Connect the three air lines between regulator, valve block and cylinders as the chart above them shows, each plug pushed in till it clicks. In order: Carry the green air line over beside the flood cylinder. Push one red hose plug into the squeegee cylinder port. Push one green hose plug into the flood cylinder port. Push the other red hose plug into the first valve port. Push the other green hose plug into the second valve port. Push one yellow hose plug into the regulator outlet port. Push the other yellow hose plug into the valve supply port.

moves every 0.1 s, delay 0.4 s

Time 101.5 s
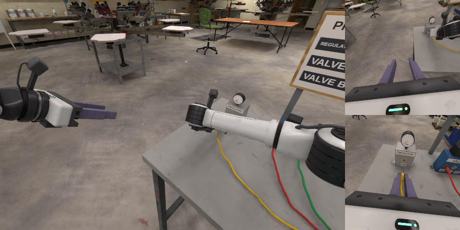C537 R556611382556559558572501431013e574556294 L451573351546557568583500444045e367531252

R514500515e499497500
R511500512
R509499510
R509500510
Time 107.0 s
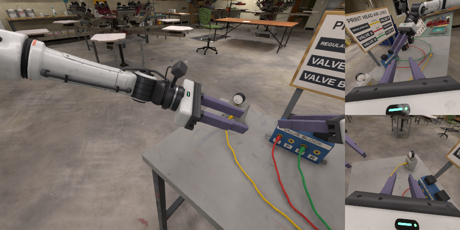C537 R583573339471557577594500535043e638540221 L549569325592536486481512403045e432511299

L506520489499503509500e517504500
L503510495
hold
hold
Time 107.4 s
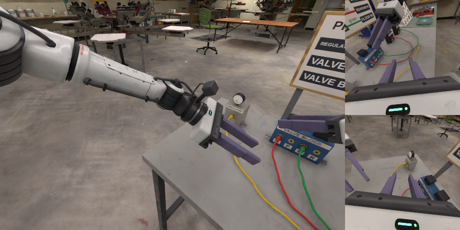C537 R583573339471557577594500535043e638540221 L556585314580553472466502406045e446512299

hold
B500500499
B500500492
B500500480
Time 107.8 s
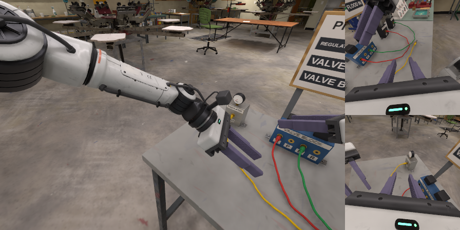C537 R583573339471557577594500535043e638540221 L557589312576557470464500407045e448513300

R501500499 L501500499 B500500465
R502500499 B500500452
B500500441
L501500499 B500500434
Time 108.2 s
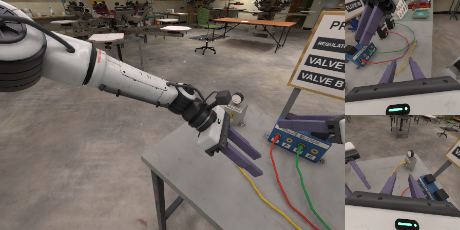C537 R583573339471557577594500535043e638540220 L557589312577557470464500407045e448513300

B500500430
B500500429
R500500499 B500500431
B500500436
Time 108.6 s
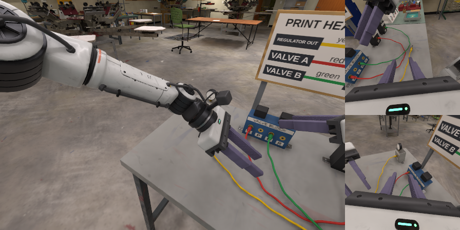C537 R584573338471557577594500535043e638540220 L557589312576557470464500407045e448513300

R500500500 B500500444
B500500455
R499500501 B500500467
L499500501 B500500482
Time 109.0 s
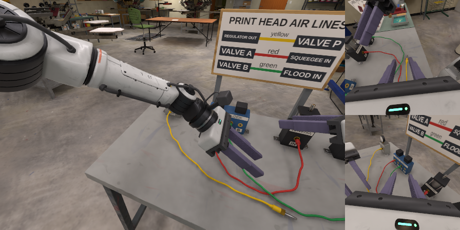C537 R584573338471557577594500535043e638540220 L557589312576557470464500407045e448513300

R499500501
R498500501 L498500501
R499500501
hold
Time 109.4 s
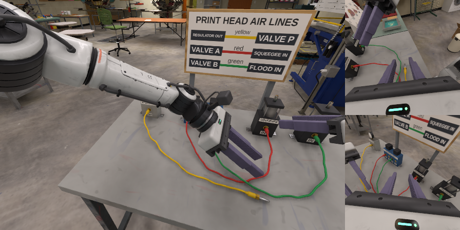C537 R584573338471557577594500535043e638540220 L557589312576557470464500407045e448513300

hold
hold
hold
L500512500
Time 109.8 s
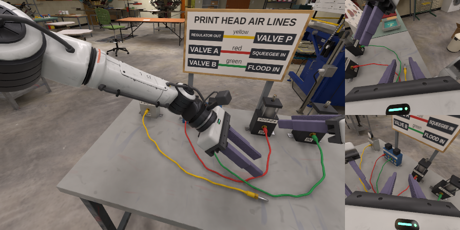C537 R583573339471557577594500535043e638540221 L557589312576557470464500407045e448513300

L500524499
L500534499500499500500
L500538500
L500533500
L500523500e504513502
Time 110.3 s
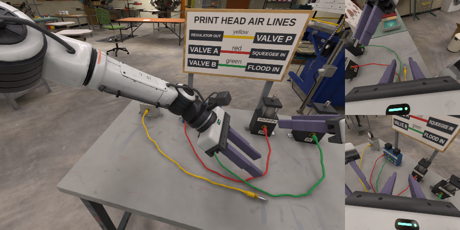C537 R583573339471557577594500535043e638540221 L557592312576557470464500407045e448517301

L500512499e503504500
Le501501500
L500501500
hold
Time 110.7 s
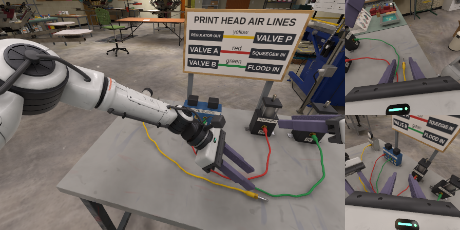C537 R583573339471557577594500535043e638540221 L557607312577557471465500406045e449527303

hold
hold
hold
L505509498500500500480
L510518496
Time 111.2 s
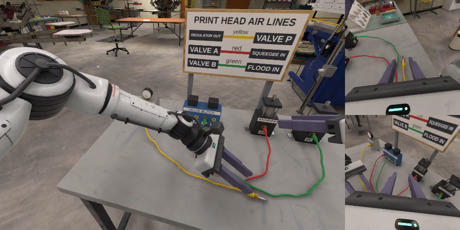C537 R583573339471557577594500535043e638540221 L557609312577557471465500406045e450527303

L511520496
L509518497
L506517498
L505514499
L503509499
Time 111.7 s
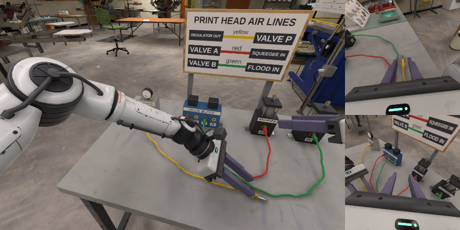C537 R583573339471557577594500535043e638540221 L560615310577557471465500406025e453532304

L501504500
L500501500
hold
L500500500
